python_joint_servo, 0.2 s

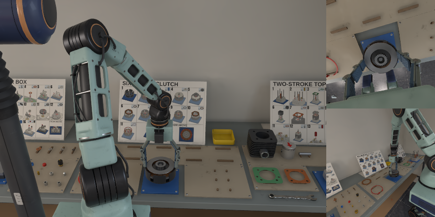R joints -24 29 -48 125 35 39 -48, 398 -110 85, 0 0 -100, 1 -100 0, 107. Torso joints 364. Base. Camera -544 -196 824, 88 7 -47, 7 -100 -2
arm.servo_j([-0.422, 0.505, -0.833, 2.188, 0.605, 0.687, -0.846])
arm.gripper.move(0.107)
torso.move(0.364)
base.move(0.000, 0.000, 0.000)

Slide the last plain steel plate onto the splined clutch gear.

arm.gripper.move(0.122)
